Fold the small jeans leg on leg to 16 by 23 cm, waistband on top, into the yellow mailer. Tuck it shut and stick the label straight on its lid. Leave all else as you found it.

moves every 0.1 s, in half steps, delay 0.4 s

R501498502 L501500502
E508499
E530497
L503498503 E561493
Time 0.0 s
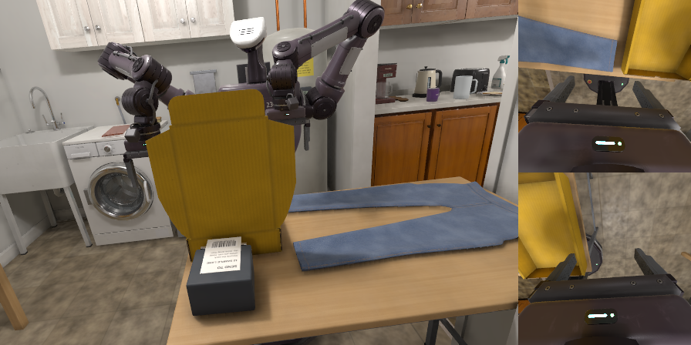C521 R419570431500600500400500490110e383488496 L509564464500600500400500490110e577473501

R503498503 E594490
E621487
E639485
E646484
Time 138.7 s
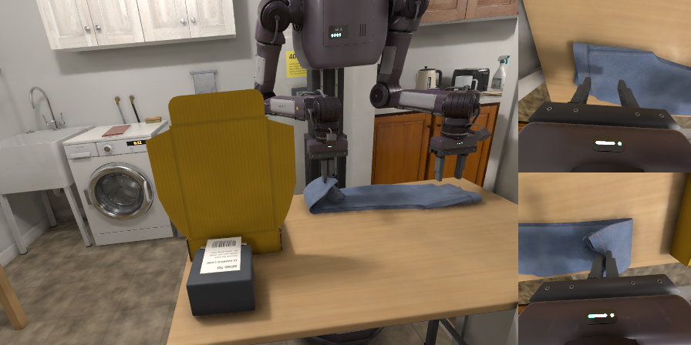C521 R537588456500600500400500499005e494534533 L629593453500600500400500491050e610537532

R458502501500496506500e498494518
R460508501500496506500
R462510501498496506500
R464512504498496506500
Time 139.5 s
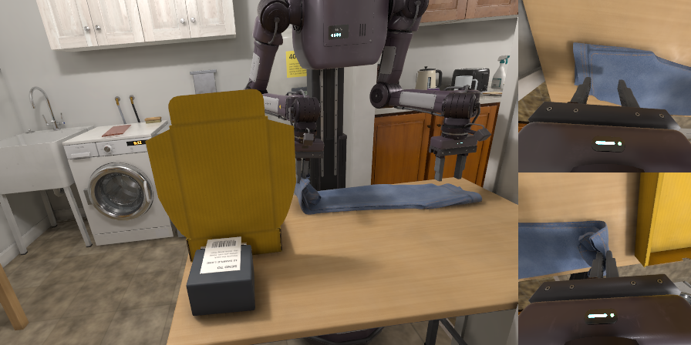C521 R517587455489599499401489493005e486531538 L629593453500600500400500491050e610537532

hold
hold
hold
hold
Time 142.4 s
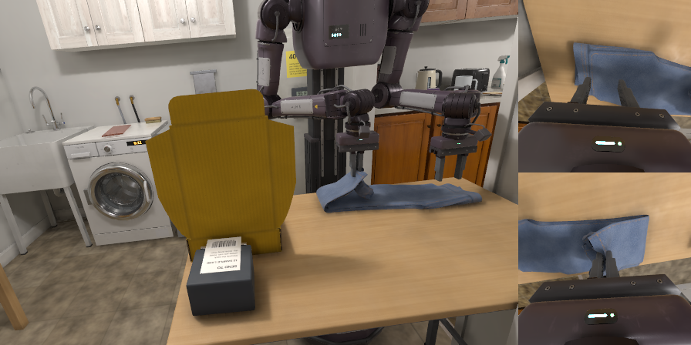C521 R560586456500600500400500503005e498537521 L629593453500600500400500491050e610537532

R486522502
R486520502
R488518502
R488516502
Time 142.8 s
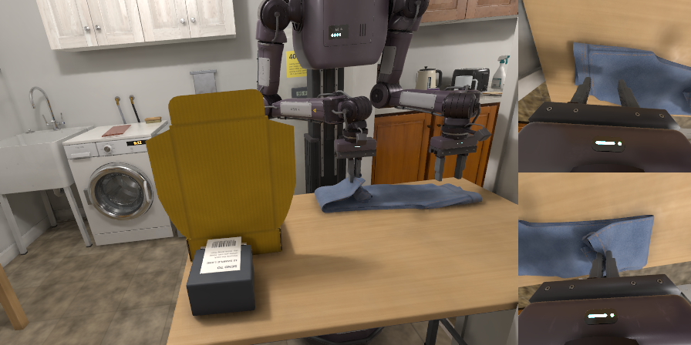C521 R558591456500600500400500502005e498537523 L629593453500600500400500491050e610537532

R488516502
R488516502
R488516502
R488514500
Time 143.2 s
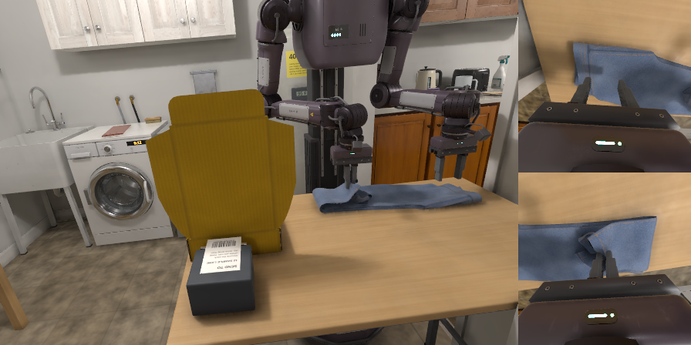C521 R555595456500600500400500502005e498537525 L629593453500600500400500491050e610537532

R490512500
R494508502
hold
hold
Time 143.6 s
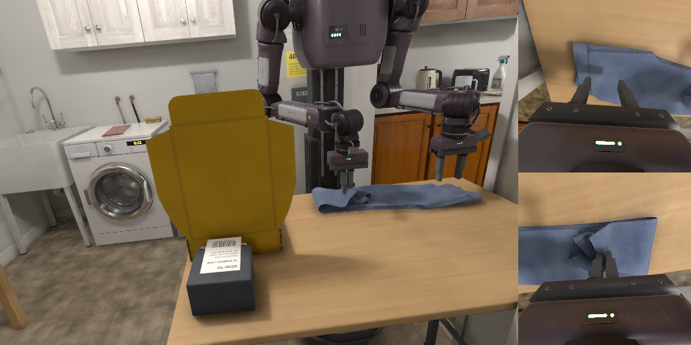C521 R553599456500600500400500502005e498536527 L629593453500600500400500491050e610537532

hold
R498498502500500500510
R498498502500500500508
hold
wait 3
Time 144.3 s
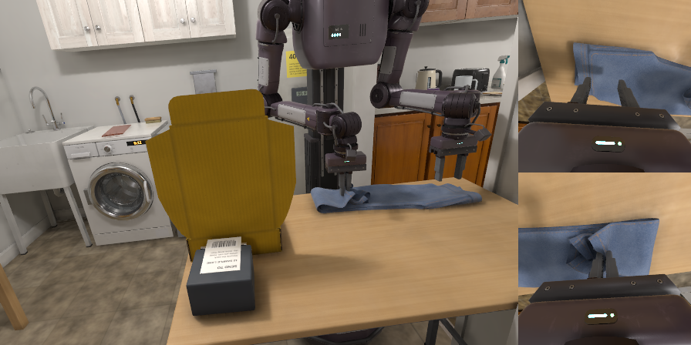C521 R552600455500600500400500502005e498536528 L629593453500600500400500491050e610537532

R500500502500500500512
hold
hold
hold
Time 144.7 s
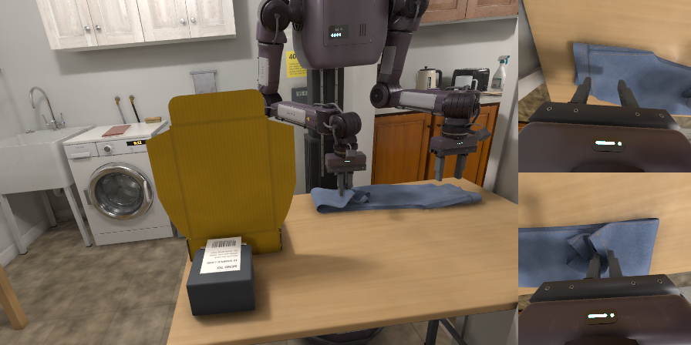C521 R552600455500600500400500502013e498536528 L629593453500600500400500491050e610537532

hold
hold
R500498502500500500513
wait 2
R498500500
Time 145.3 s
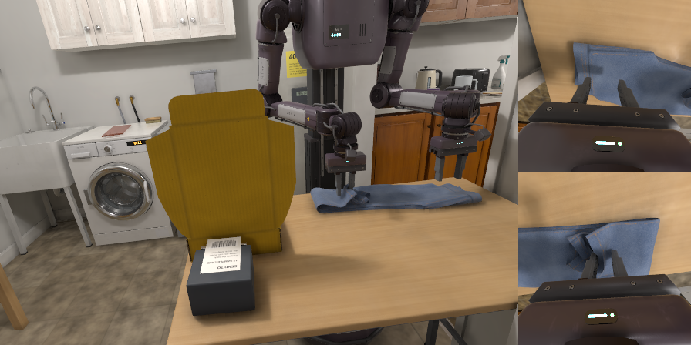C521 R552601455500600500400500502025e498536528 L629593453500600500400500491050e610537532

R498500500500500500512
hold
hold
hold
